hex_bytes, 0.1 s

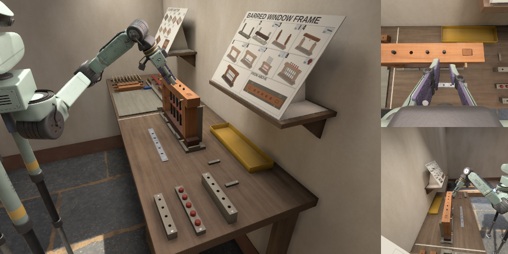R -86 303 1004, 48 86 19, 37 1 -93, 22. Base. Camera 622, 0 48 88, 100 0 0

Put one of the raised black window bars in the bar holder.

86580184F7FE72581ED17800800800
